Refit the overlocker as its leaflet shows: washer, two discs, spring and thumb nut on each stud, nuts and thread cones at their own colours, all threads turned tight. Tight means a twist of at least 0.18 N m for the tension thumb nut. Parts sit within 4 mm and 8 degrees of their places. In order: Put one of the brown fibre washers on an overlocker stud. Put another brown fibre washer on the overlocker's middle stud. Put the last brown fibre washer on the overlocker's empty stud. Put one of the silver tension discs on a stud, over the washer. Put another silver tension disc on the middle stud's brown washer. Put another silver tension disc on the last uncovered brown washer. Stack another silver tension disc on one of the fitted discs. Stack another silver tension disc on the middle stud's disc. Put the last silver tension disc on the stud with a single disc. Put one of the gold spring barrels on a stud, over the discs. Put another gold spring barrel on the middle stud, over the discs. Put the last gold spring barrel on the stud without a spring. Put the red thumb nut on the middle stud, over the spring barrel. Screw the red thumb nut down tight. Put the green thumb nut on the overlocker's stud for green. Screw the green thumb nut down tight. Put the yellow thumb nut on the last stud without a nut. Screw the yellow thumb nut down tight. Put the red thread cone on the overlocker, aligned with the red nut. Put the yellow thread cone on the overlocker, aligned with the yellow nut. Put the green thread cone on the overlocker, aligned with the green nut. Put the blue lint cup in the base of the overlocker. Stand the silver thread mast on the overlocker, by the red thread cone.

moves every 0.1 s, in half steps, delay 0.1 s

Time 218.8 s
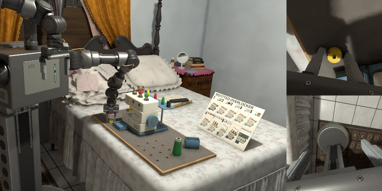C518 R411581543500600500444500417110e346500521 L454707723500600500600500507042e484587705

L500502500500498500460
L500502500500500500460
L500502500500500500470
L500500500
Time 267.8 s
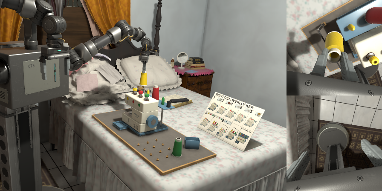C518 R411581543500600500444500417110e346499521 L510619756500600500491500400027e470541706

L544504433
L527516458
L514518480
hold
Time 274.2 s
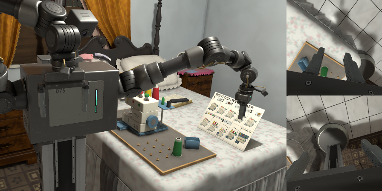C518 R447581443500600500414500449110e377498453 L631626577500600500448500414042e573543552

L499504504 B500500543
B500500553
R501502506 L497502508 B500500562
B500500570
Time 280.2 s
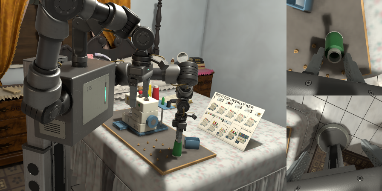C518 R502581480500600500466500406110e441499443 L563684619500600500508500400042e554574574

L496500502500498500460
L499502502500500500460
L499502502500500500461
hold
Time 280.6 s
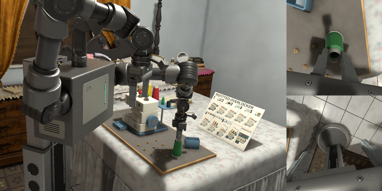C518 R502581480500600500466500406110e441499443 L563684619500600500508500400025e554574574

L497498501
L497476501
L498448503
L495420507
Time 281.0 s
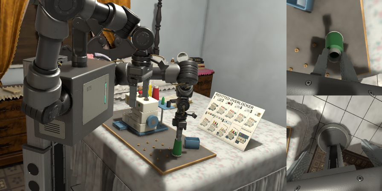C518 R502581480500600500466500406110e441499443 L563681619500600500508500400025e554573573

L494402513
L491398530e482422512
L488404550e484426530
L483418571
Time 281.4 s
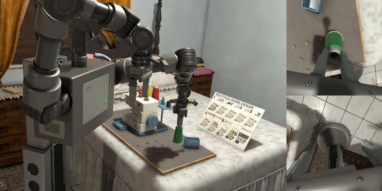C518 R502581480500600500466500406110e442498443 L562660624500600500508500400025e549554576

L481430584
L478440592
L477442593
L477446593
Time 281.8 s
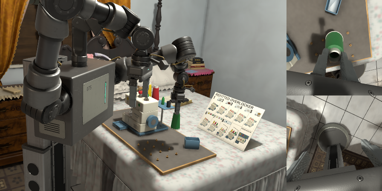C518 R502581480500600500466500406110e442498443 L559648639500600500508500400025e548547586

L478446596
L478446596
L478446596
L476446595e473474571
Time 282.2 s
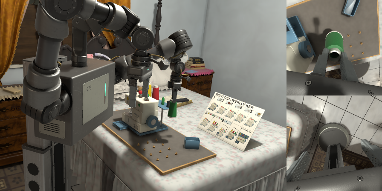C518 R502581480500600500466500406110e442498443 L555636658500600500508500400025e545541601

L476446595e469474573
L476444595
L479444595
L478446596
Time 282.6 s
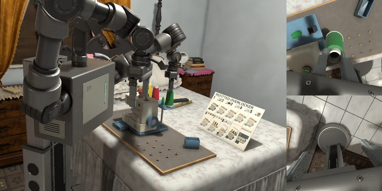C518 R502581480500600500466500406110e442498443 L550625677500600499508499400025e538535617

L478446596
L478446596
L477452593
L479482580
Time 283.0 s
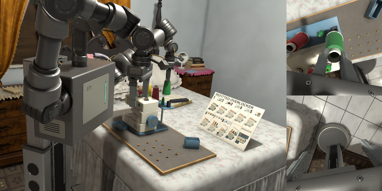C518 R502581480500600500466500406110e442498443 L546612698500600499508499400025e524531639

L483516564
L491542538
L497550515
L497536501
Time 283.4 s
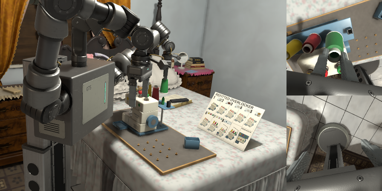C518 R502581480500600500466500406110e442498443 L544618707500600500508500400025e522536647

hold
hold
hold
hold
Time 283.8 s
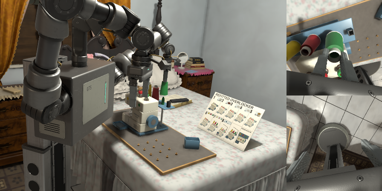C518 R502581480500600500466500406110e442498443 L544620707500600500508500400025e523537647

hold
L500502500
L498502499
L498502499
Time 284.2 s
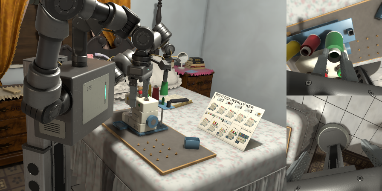C518 R502581480500600500466500406110e442498443 L544620707500600500508500400025e523537647

hold
hold
hold
L494524501
L494544501501500498500
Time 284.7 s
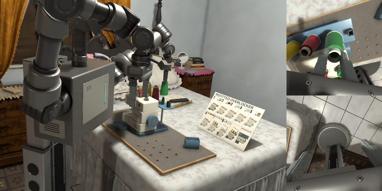C518 R502581480500600500466500406110e442498443 L544620707500600500508500400025e523537647

L496560502
L499560502
L498558499
L497548501
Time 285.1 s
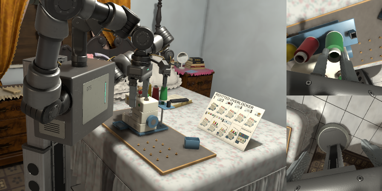C518 R502581480500600500466500406110e442498443 L544630707500600500508500400025e527543648

L496530499
hold
hold
hold
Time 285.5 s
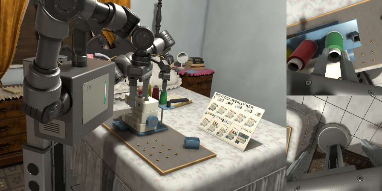C518 R502581480500600500466500406110e442498443 L544637707500600501508501400025e529547648

hold
L499502502498500499517
hold
hold
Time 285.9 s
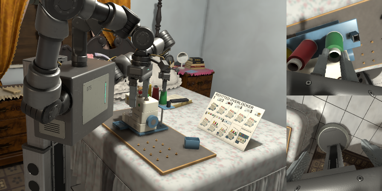C518 R502581480500600500466500406110e442498443 L544637707500600500508500400025e528547648

hold
L497502501500500500500
hold
L497496501
L497484501
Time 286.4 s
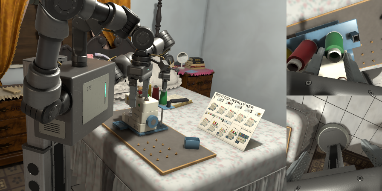C518 R502581480500600500466500406110e442498443 L544637707501600500508500400042e528547648

L504466491500502500482
L514450476
L530466453500502500500
L546508430500504500500
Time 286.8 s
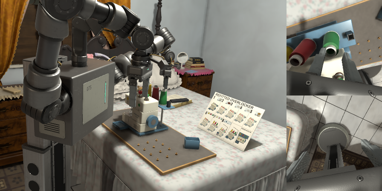C518 R502581480500600500466500406110e442498443 L546629704501600500508500400028e528543646

L555546416e555514426
L560562413500504500500
L557562413
L555560412500504500500
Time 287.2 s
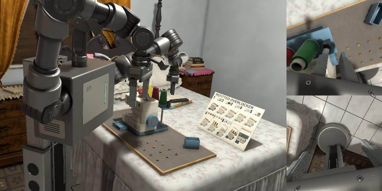C518 R502581480500600500466500406110e442498443 L559639685501600500505500400024e539545629

L555558412
L555558412
L557560413498504499500
L557560413
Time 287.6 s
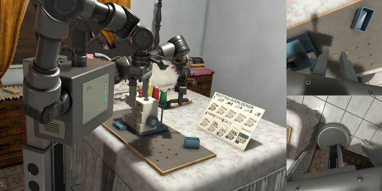C518 R502581480500600500466500406110e442498443 L571651667500600500503500400024e547551616

L557560413500504500500
L557560413
L557562413500504500500
L554566418
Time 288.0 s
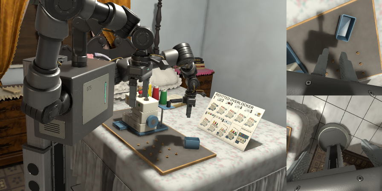C518 R502581480500600500466500406110e442498443 L583663650500600500501500400024e552560605

L542580435498504499500
L525598459
L511602484
L502588497500502500500e511592502
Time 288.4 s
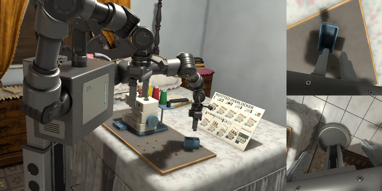C518 R502581480500600500466500406110e442498443 L589679640500600500499500400024e555569601

L499558502e507568500
L494528501e504540498
hold
hold
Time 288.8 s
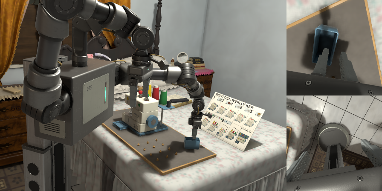C518 R502581480500600500466500406110e442498443 L590689640500600500498500400024e556582601

hold
hold
hold
L497500501
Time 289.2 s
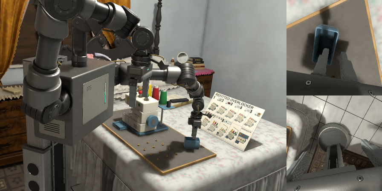C518 R502581480500600500466500406110e442498443 L590689640500600500498500400024e556582601

hold
hold
hold
hold
L494526501
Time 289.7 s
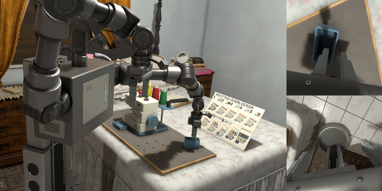C518 R502581480500600500466500406110e442498443 L590688640500600500498500400024e556581601

L494552501498498499500e501560503
Re517504504 L493560503e499570504
L496550502500498500500e498562506
L499526502e497536505
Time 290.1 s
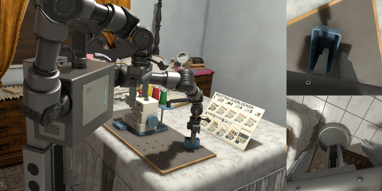C518 R502581480500600500466500406110e441498443 L589698640500600500499500400024e556591601

L496516499
hold
L496498499501500498476
hold
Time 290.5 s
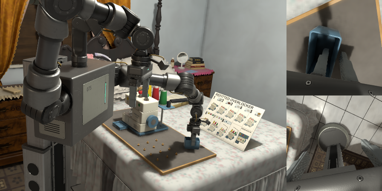C518 R502581480500600500466500406110e441499443 L589700640500600500499500400024e556593601

hold
L497502501
hold
hold
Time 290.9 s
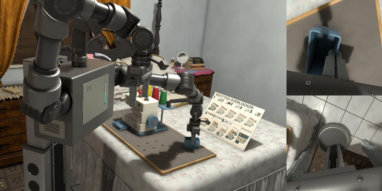C518 R502581480500600500466500406110e441499443 L589700640500600500499500400001e556593600

L497500501
L497494501
L497482501
L496454499
L497424498
L497400498
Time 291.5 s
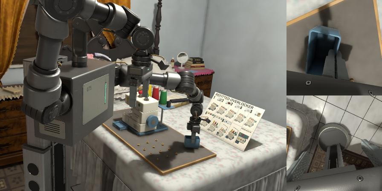C518 R502581480500600500466500406110e441499443 L589693640501600500500500400001e557586598

L496388499
L496384502
L494384501499502502500
L486386503
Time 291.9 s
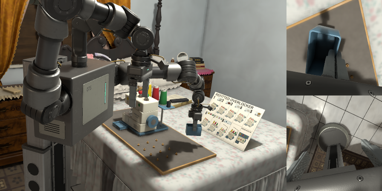C518 R502581480500600500466500406110e441499443 L589671640501600500499500400001e555570595

L476388503499504502500
L458394508500508500500e479424488
L442402511500512500500e478432483
L421420513499514502500e480446479
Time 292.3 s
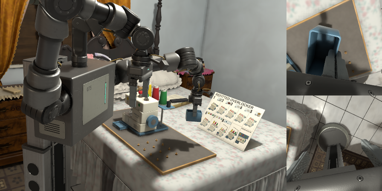C518 R502581480500600500466500406110e441499443 L585651641501600500496500400001e552557592

L402438515499518502500e484462477
L391462517499520502500e489476480
L384478520499522502500e495488487
L382490521501522503500e491482499
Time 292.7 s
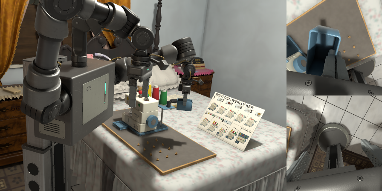C518 R502581480500600500466500406110e442498443 L565637644501600500483500401001e548546588

L380496522501524503500e488472511
L381498525500524500500e490478522
L379496531500524500500e495488533
L382498538499524502500e496494545
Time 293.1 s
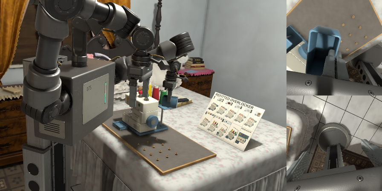C518 R502581480500600500466500406110e442498443 L542635648501600500467500406001e545541594

L385496545501524503500
L389498552501524503500
L390496558502524501500
L394496563500522500500
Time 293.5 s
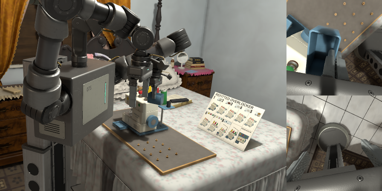C518 R502581480500600500466500406110e441499443 L522634655501600500454500411001e543539605

L398496568500522500500
L403496574499524502500
L409496580502524501500
L412496583502522501500
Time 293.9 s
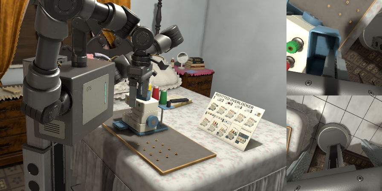C518 R502581480500600500466500406110e441499443 L500632670500600499438500421001e533537632

L412496585502522501500
L415500585500522500500
L415508585500522500500e447512573
L421528579502520501500
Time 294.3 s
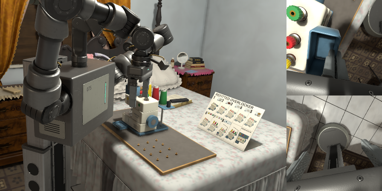C518 R502581480500600500466500406110e441499443 L485632684500600499428499430001e523539647

L428552574503520499500
L442578560503516499500
L458598544501510498500
L475610526502506501500
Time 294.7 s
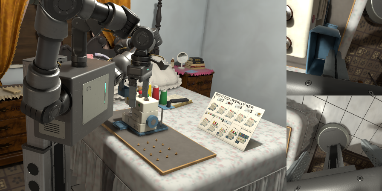C518 R502581480500600500466500406110e441499443 L470641698500600499419500441001e511547664

L485616514
L494618505
L499618502
L499618502
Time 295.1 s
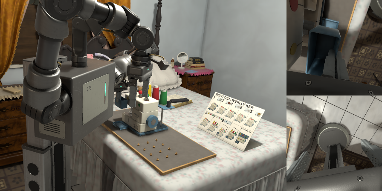C518 R502581480500600500466500406110e441499443 L467663702499600499417499444001e506562673

L499614502
L500598500
L500572500501500498500
L500540500
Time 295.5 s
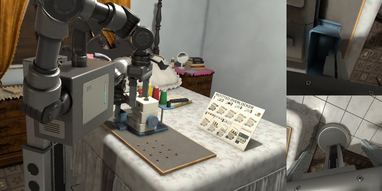C518 R502581480500600500466500406110e441499443 L467687702500600499418499443001e500575679

hold
hold
hold
hold
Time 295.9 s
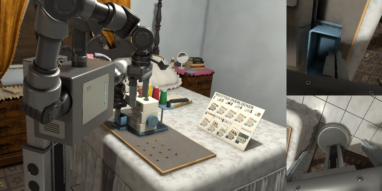C518 R502581480500600500466500406110e441499443 L467690702500600500418500443001e500576679

L498516503
L498528503500498500500
L498532503
L499528502
